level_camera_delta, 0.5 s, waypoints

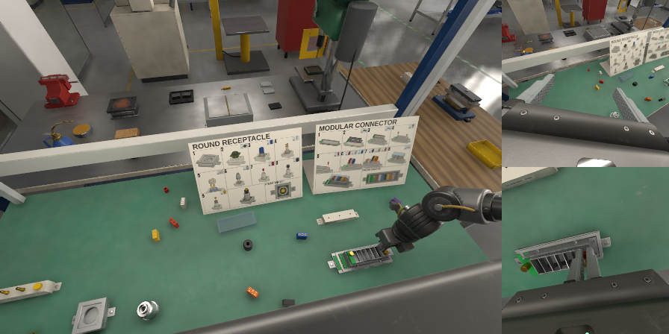R 454 764 253, 0 100 0, 98 0 18, 6. L -547 354 81, 26 49 83, 92 13 -36, 110. Base. Head -11 52. Camera 828, 0 79 62, 100 0 0

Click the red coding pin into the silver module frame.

R500482500500499500514 L499500500 B500500500 E501500
